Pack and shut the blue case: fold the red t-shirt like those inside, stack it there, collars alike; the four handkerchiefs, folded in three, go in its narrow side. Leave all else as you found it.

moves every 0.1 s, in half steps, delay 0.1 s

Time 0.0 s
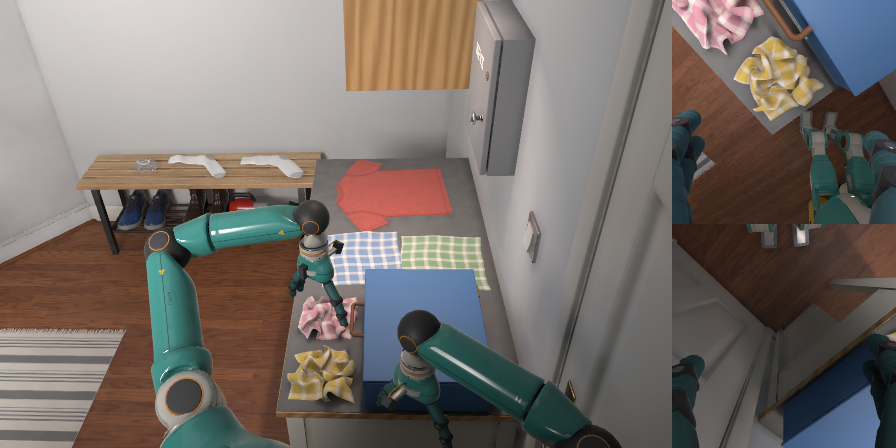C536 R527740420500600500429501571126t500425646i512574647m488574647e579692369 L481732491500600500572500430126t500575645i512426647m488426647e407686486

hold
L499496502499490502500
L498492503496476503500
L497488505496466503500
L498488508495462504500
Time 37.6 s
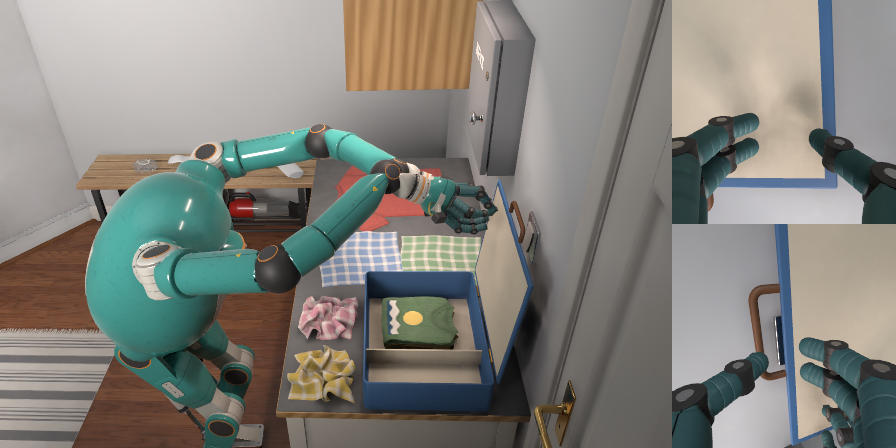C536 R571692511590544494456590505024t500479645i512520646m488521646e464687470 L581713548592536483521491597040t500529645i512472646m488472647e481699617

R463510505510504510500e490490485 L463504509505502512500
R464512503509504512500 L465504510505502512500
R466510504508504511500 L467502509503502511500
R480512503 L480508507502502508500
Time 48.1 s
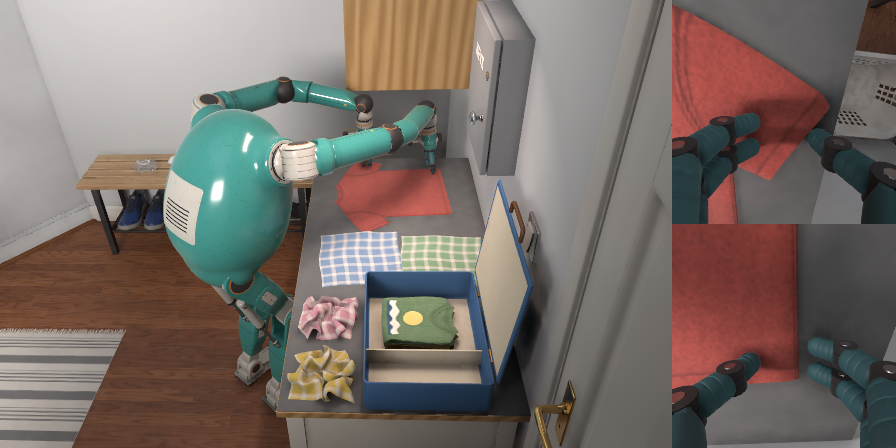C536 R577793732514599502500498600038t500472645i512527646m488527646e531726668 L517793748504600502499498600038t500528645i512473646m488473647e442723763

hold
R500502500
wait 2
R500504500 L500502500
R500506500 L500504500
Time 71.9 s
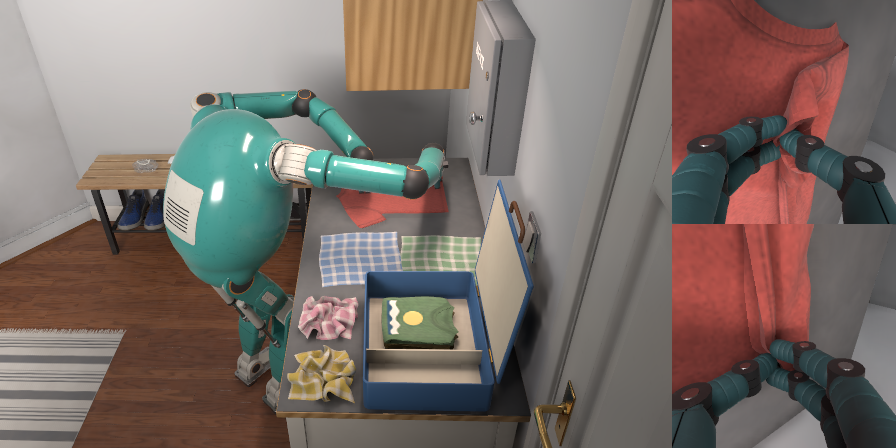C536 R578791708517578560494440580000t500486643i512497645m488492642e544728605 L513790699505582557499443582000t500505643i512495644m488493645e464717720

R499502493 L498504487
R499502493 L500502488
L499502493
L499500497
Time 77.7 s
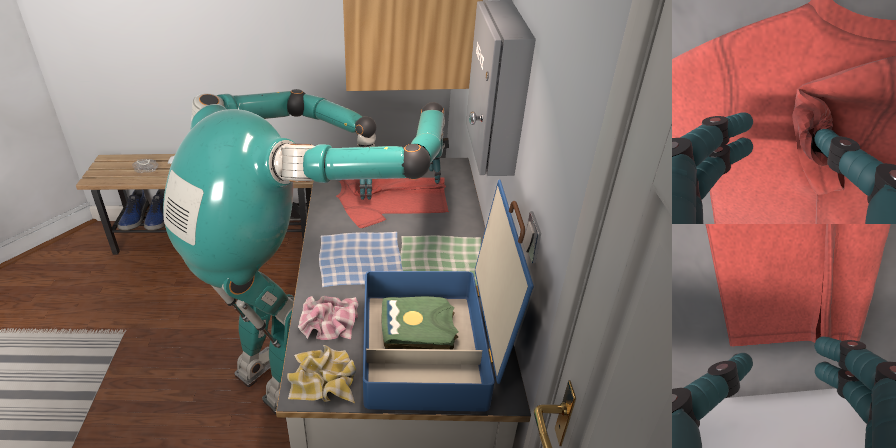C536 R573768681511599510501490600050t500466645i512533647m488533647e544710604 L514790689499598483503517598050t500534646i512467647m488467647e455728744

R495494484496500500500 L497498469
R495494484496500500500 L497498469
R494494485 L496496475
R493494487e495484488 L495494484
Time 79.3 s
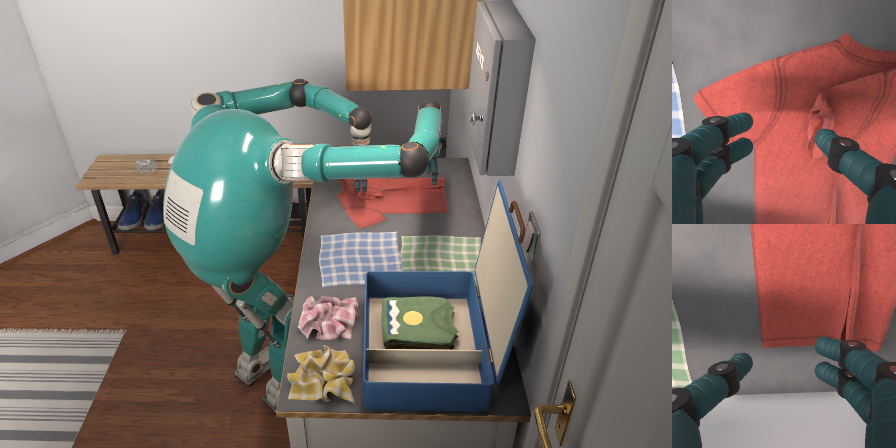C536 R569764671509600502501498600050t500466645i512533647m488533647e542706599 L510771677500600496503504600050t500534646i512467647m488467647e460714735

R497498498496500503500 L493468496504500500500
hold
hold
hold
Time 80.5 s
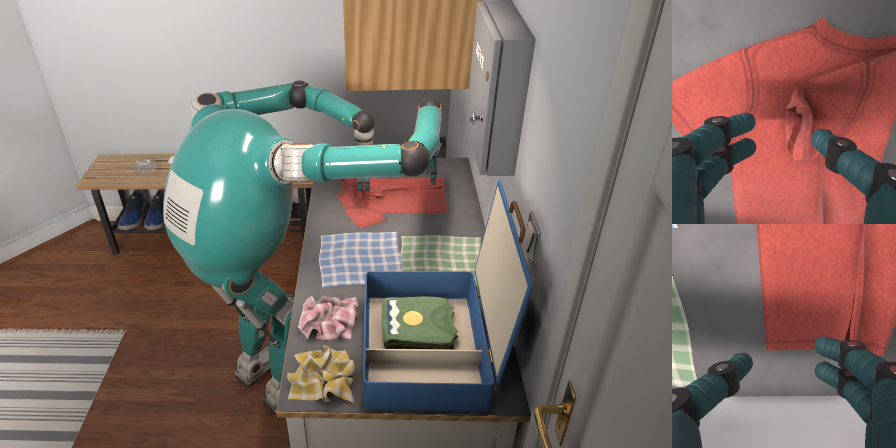C536 R568763671507600500501500600050t500466645i512533647m488533647e542706600 L513780685500600500505500600045t500531645i512469646m488469646e459717737

L509538517
L503528506
L502524501
L502524501
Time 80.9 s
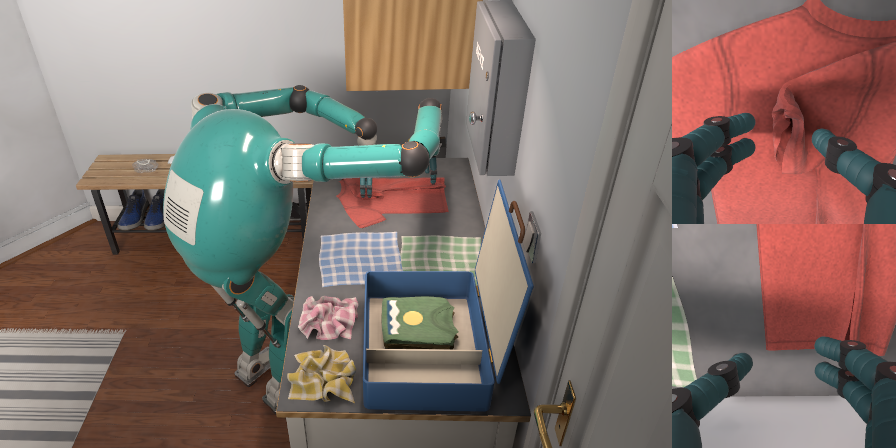C536 R568763671507600500501500600050t500466645i512533647m488533647e542706600 L515787688500600500506500600045t500532645i512469646m488469646e459721737

L502524501
L502522501
L502516501
L500506500
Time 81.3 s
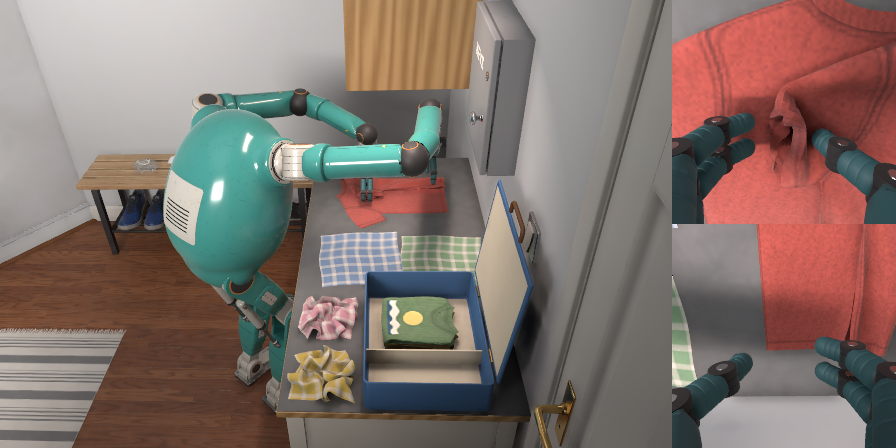C536 R568763671507600500501500600050t500466645i512533647m488533647e542706600 L515792688500600500506500600046t500532645i512469646m488469646e459724737

hold
hold
L501500503t500496500i500503500m500504500
Li500504500
L500500504t500496500i500504500m500504500
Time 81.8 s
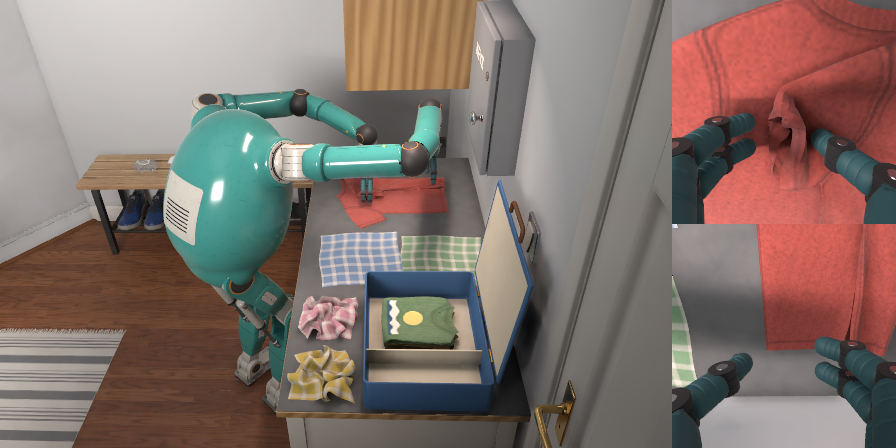C536 R568763671507600500501500600050t500466645i512533647m488533647e542706600 L515793688500600500506500600043t500530645i512470646m488470646e458724737

L500500504t500496500i500504500m500504500
L500500504t500496500i500504500m500504500
L500500504t500496500i500504500m500504500
L500500504t500496500i500504500m500504500
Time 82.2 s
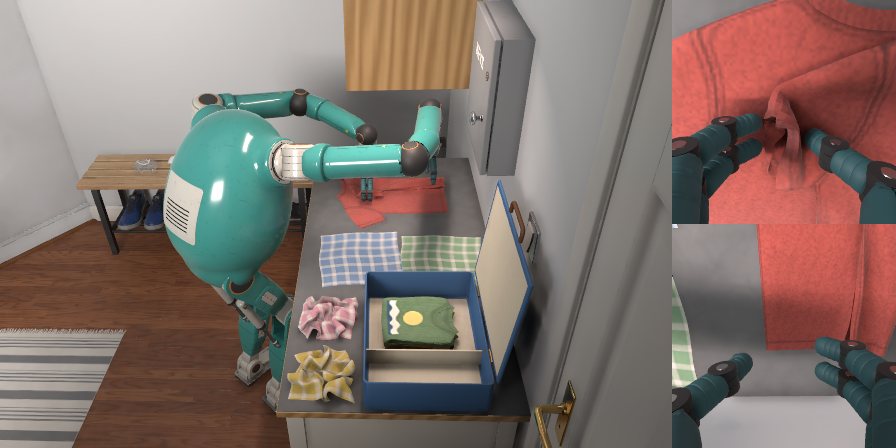C536 R568763671507600500501500600050t500466645i512533647m488533647e542706600 L515793689500600500506500600033t500525645i512475646m488475646e458724737

L500500504t500496500i500504500m500504500
L502500505t500496500i500504500m500504500
Lt500496500i500504500m500504500
Lt500496500i500504500m500504500
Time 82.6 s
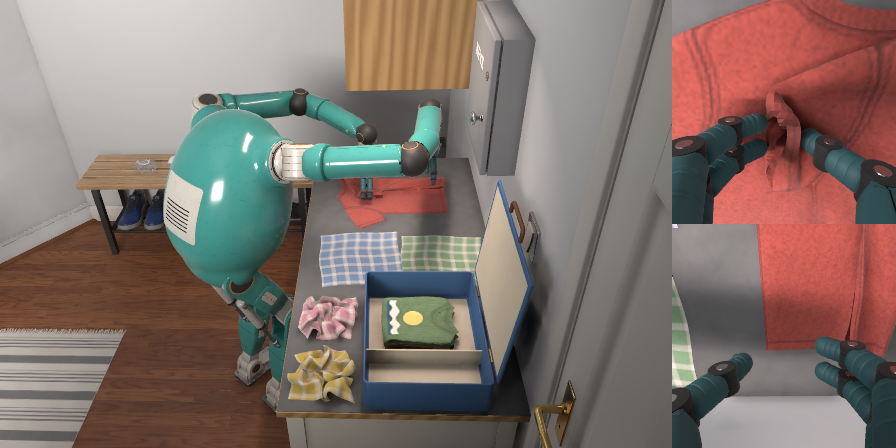C536 R568763671507600500501500600050t500466645i512533647m488533647e542706600 L515793690500600500506500600024t500520645i512479646m488480646e458724738

Lt500496500i500504500m500504500
Lt500496500i500504500m500504500
Lt500496500i500504500m500504500
Lt500496500i500504500m500504500
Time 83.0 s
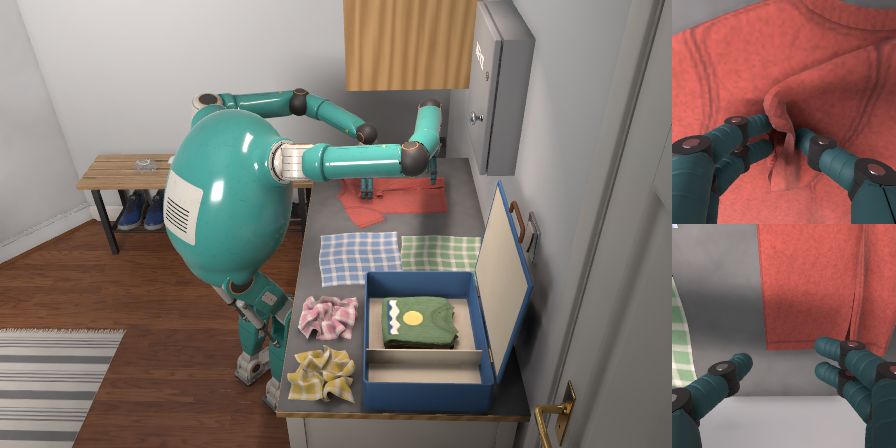C536 R568763671507600500501500600050t500466645i512533647m488533647e542706600 L515793690500600500506500600015t500516645i512484646m488484646e458724738

Lt500496500i500504500m500504500
Lt500496500i500504500m500504500
Lt500496500i500504500m500504500
L501488507t500496500i500504500m500504500
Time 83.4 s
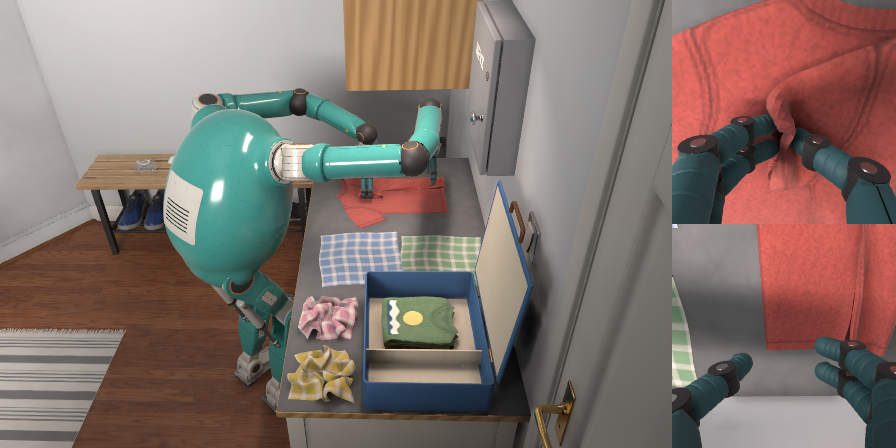C536 R568763671507600500501500600050t500466645i512533647m488533647e542706600 L515793690500600500506500600006t500511645i512488646m488488646e458724738

L500472516t500496500i500504500m500504500
L500462521t500496500i500504500m500504500
L500460521t500495500i500505500m500505500
L503462524t500495500i500505500m500505500
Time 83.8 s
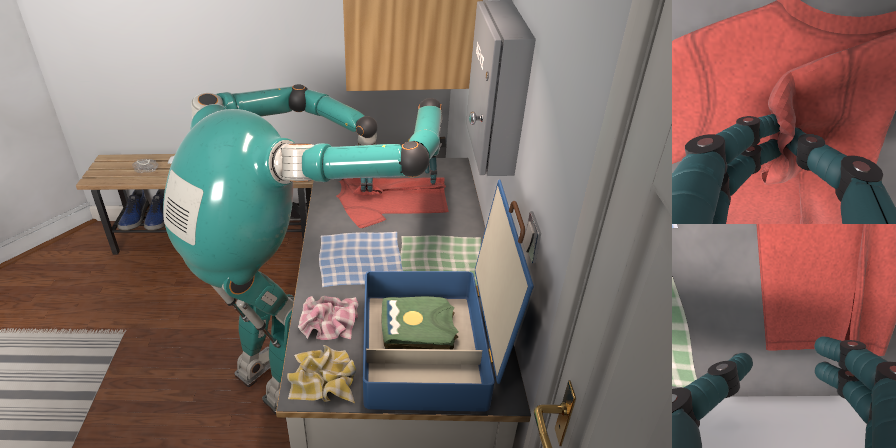C536 R568763671507600500501500600050t500466645i512533647m488533647e542706600 L515787693500600500506500600000t500507646i512491647m488492647e457722740

L502468529t500494500i500506500m500505500
L502470533t500498499i500507499m500507499
L501470535t500494497i500505498m500504498
L501470535t500485493i500512495m500511495
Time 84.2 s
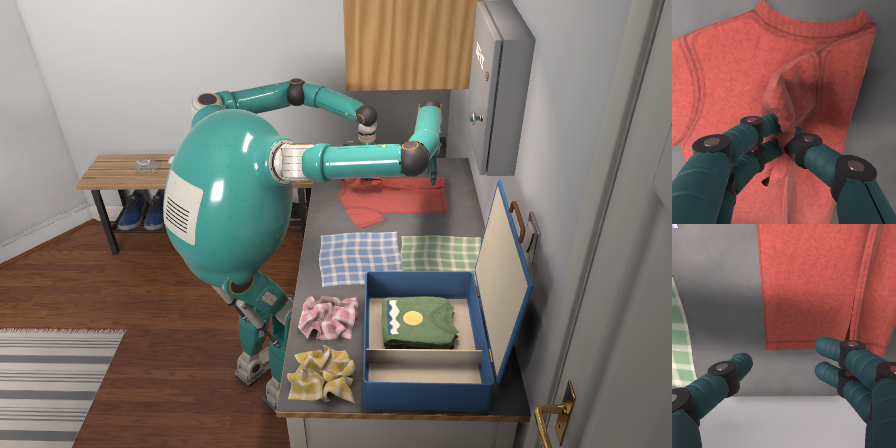C536 R568763671507600500501500600050t500466645i512533647m488533647e542706600 L516779700500600500506500600000t500508647i512493648m488494648e456718744

L502472533t500477488i500517491m500516492
L503476536t500474485i500520489m500519490
L502482538i500520490
L502486538
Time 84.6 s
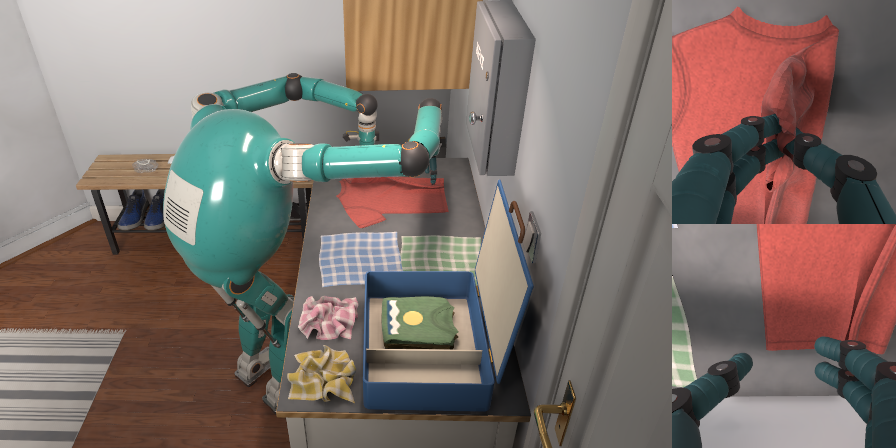C536 R568763671507600500501500600050t500466645i512533647m488533647e542706600 L516774707500600500506500600000t500506646i512494648m488495647e453714748

L502488538
L502488538t500476486
L502488538
L503492540
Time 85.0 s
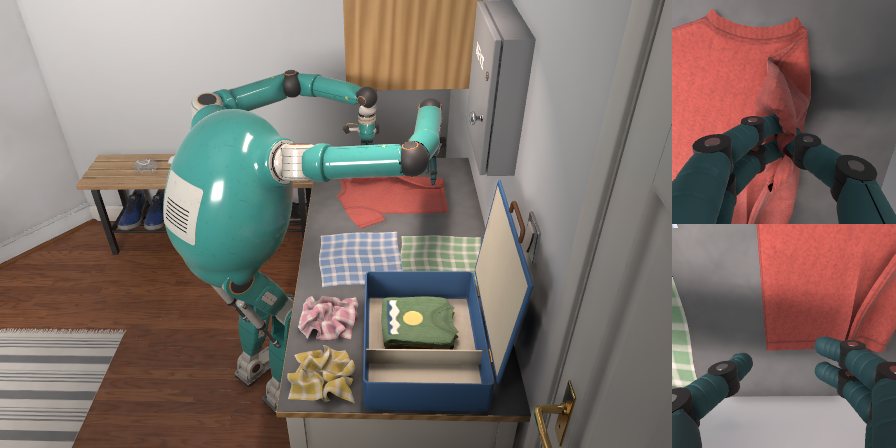C536 R568763671507600500501500600050t500466645i512533647m488533647e542706600 L517771716500600500506500600000t500506646i512494648m488495647e451713752

L503496540
L503500540
L503500540
L501500530
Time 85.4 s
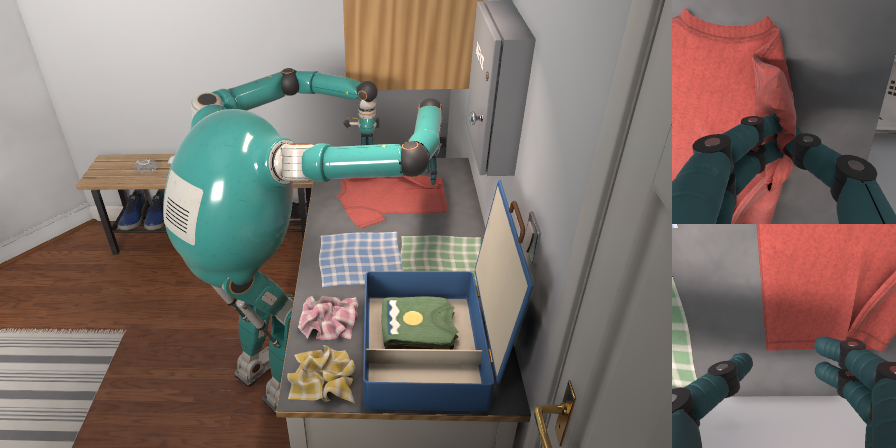C536 R568763671507600500501500600050t500466645i512533647m488533647e542706600 L517770724500600500506500600000t500506646i512494648m488495647e449712755

hold
hold
hold
hold
L500496512
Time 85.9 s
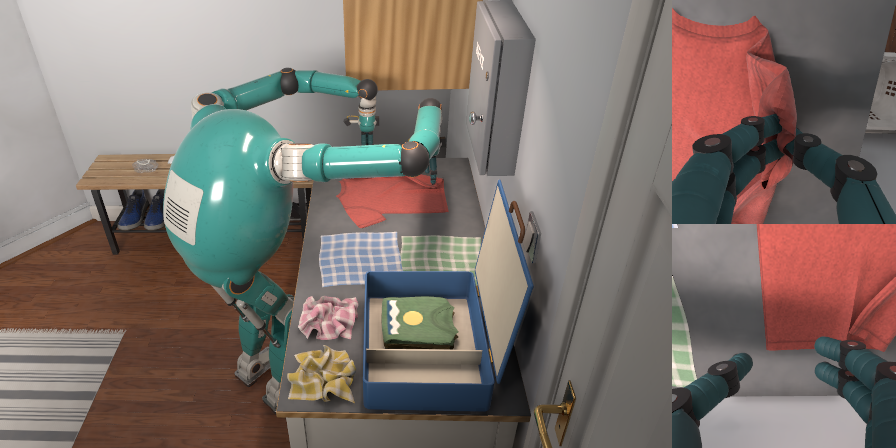C536 R568763671507600500501500600050t500466645i512533647m488533647e542706600 L517770727500600500506500600000t500506646i512494648m488495647e448712756

L500492525
L500490532
L501490530
L500490530
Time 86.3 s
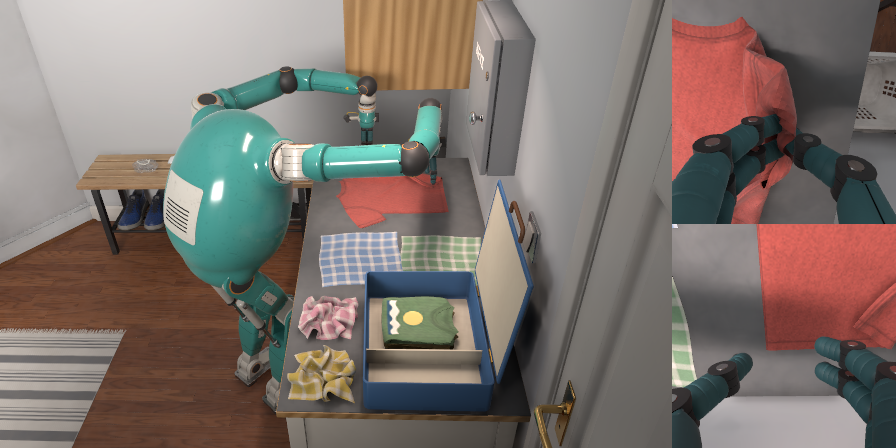C536 R568763671507600500501500600050t500466645i512533647m488533647e542706600 L518769732500600500506500600000t500506646i512494648m488495647e447712757

L501492528
L499496518
hold
L500500500
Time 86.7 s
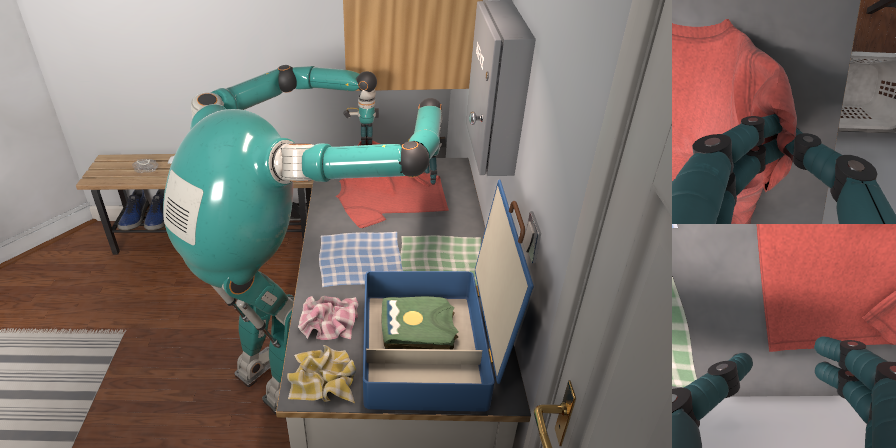C536 R568763671507600500501500600050t500466645i512533647m488533647e542706600 L517768737500600500506500600000t500506646i512494648m488495647e446711759

hold
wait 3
R500512521502516501500t500506500i500495500m500494500
R502522542503530502500t500510500m500490500
R501530551503534502500t500505500i500495500m500495500
